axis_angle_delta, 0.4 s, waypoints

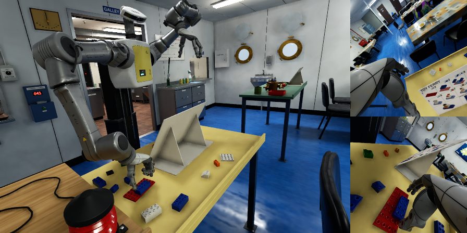R 333 -528 53, 2 1 -100, 21 98 2, 79, tips 11 4 134, 25 98 136, 7 99 135, -11 44 71. L 432 -42 542, -9 5 -99, -97 21 10, 104, tips 9 10 133, 25 -112 135, 6 -113 135, -11 -113 131. Base. Camera 683 -1054 477, -32 91 -27, 95 31 -8

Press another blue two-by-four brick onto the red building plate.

right position: 7.2 -1.5 4.0; rotation: 0.27 0.11 -0.96 1.4; thumb: 0.0 0.0 0.0; index: 0.0 0.0 0.0; middle: 0.0 0.1 0.0; ring: 0.0 0.0 0.0
left position: 0.0 0.0 0.0
